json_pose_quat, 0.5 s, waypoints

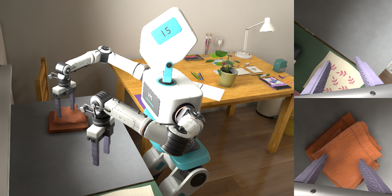R 515 -305 860, 1 0 -100, -81 -59 -1, 88. L 448 229 958, 0 0 -100, -71 -70 0, 69. Base. Camera 670 1104 1739, -36 -79 -49, -92 37 8
{"right": {"position": [0.515, -0.305, 0.860], "rotation": [0.002, -0.891, 0.454, -0.002], "gripper": 0.088}, "left": {"position": [0.448, 0.229, 0.958], "rotation": [0.001, 0.922, -0.387, -0.002], "gripper": 0.069}, "base": [0.000, 0.000, 0.000]}

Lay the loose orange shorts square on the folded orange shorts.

{"right": {"position": [0.515, -0.306, 0.834], "rotation": [0.000, -0.891, 0.454, -0.001]}, "left": {"position": [0.447, 0.229, 0.958]}}
